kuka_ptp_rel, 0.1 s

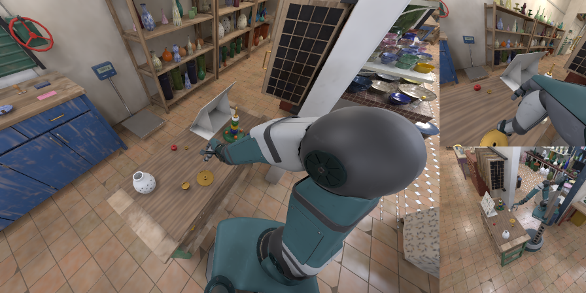R joints -35 8 140 -14 44, 420 296 264, -1 50 -86, 100 3 0, 35, tips 15 12 125, 15 82 125, 6 44 74. Torso joints 681. Base. Head 7 52. Camera 15 182 847, 61 7 -79, 12 -99 0

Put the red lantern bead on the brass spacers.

PTP_REL {A1 0.44, A2 1.77, A3 -3.03, A4 1.28, A5 -0.20}
